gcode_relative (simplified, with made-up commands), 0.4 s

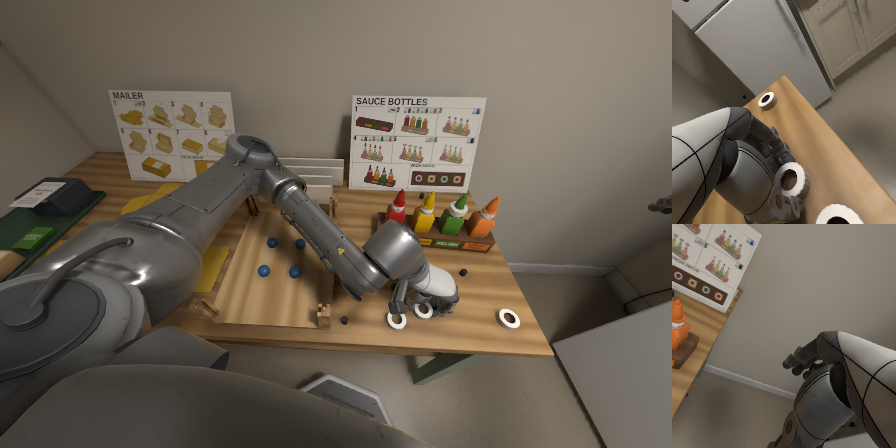R 538 -439 247, 0 0 -100, 100 0 0, 104, tips 9 -10 133, 25 112 135, 6 113 135, -11 113 131. L 381 -102 18, 0 0 -100, -28 96 0, 33, tips 14 -23 134, 26 -73 136, 7 -72 135, -11 -43 65. Base. Camera 129 23 530, 62 22 -75, 33 -94 0

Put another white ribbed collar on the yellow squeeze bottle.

T2 G91 G1 X2.5 Y0.6 Z26.4 A0.1 B0.1 C2.0 S18.3
T2 M100 (ring) 0.0 -1.3 -2.9
